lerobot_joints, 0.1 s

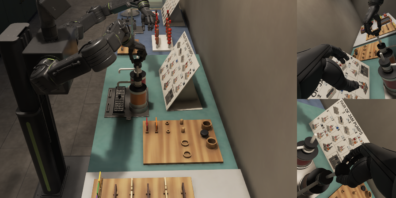R joints 125 26 -100 119 85 -65 68, 430 27 292, 1 -2 -100, 86 50 0, 28, tips 13 16 104, 19 57 105, 3 56 105, -9 37 47, -19 35 43. L joints 84 75 -60 93 133 -75 -34, 477 297 335, 0 -39 -92, -51 79 -34, 54, tips 13 -6 105, 20 -73 105, 6 -73 105, -8 -34 55, -18 -33 50. Torso joints 681. Base. Camera 475 -1217 957, 0 81 -58, 100 -1 -1
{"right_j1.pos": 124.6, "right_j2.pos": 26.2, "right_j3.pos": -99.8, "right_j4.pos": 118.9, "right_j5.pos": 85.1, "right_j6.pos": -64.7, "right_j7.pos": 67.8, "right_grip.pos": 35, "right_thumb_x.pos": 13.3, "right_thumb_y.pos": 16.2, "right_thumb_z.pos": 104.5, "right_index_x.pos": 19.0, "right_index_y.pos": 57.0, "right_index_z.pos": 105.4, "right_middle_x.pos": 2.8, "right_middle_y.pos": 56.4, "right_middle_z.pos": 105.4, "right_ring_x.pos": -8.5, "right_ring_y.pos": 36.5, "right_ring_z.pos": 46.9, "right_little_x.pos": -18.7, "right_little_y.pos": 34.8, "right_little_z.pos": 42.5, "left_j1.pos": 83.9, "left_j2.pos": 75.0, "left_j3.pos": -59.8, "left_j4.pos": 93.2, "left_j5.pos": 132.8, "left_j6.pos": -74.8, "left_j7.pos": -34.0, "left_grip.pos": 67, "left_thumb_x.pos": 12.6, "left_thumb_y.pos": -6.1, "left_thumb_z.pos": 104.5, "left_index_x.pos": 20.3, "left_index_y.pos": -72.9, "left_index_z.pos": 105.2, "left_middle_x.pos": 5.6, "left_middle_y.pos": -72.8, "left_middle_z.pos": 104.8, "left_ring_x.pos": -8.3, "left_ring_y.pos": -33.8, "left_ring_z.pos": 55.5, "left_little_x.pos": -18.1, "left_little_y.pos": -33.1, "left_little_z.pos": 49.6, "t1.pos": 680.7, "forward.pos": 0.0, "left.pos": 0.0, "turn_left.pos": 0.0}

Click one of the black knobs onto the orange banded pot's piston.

{"right_j1.pos": 123.6, "right_j2.pos": 26.1, "right_j3.pos": -100.7, "right_j4.pos": 119.8, "right_j5.pos": 83.2, "right_j6.pos": -64.1, "right_j7.pos": 69.1, "right_grip.pos": 16, "right_thumb_x.pos": 17.4, "right_thumb_y.pos": 57.0, "right_thumb_z.pos": 86.5, "right_index_x.pos": 17.0, "right_index_y.pos": 35.4, "right_index_z.pos": 97.4, "right_middle_x.pos": 4.2, "right_middle_y.pos": 35.5, "right_middle_z.pos": 95.4, "right_ring_x.pos": -8.6, "right_ring_y.pos": 36.6, "right_ring_z.pos": 46.8, "right_little_x.pos": -17.6, "right_little_y.pos": 33.9, "right_little_z.pos": 43.3, "left_j1.pos": 83.9, "left_j2.pos": 75.1, "left_j3.pos": -59.8, "left_j4.pos": 93.3, "left_j5.pos": 132.8, "left_j6.pos": -74.7, "left_j7.pos": -34.0, "left_grip.pos": 67, "left_thumb_x.pos": 12.6, "left_thumb_y.pos": -6.3, "left_thumb_z.pos": 104.5, "left_index_x.pos": 20.3, "left_index_y.pos": -73.1, "left_index_z.pos": 105.2, "left_middle_x.pos": 5.6, "left_middle_y.pos": -72.9, "left_middle_z.pos": 104.9, "left_ring_x.pos": -8.5, "left_ring_y.pos": -33.6, "left_ring_z.pos": 55.1, "left_little_x.pos": -17.9, "left_little_y.pos": -33.1, "left_little_z.pos": 49.4, "t1.pos": 680.7, "forward.pos": 0.0, "left.pos": 0.1, "turn_left.pos": 0.0}
